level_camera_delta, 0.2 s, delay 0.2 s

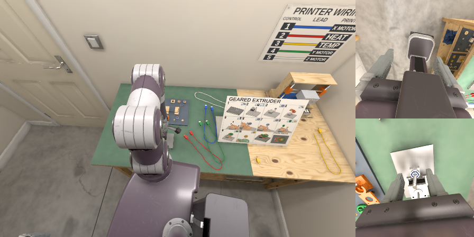R -81 792 359, 1 100 1, -7 1 -100, 50. L -466 630 -131, 0 100 0, 18 0 98, 94. Base. Head -79 58. Camera 1702, 0 85 53, 100 0 0

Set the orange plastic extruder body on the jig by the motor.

R499442512500499500500 L500500499500500500500 B500500500
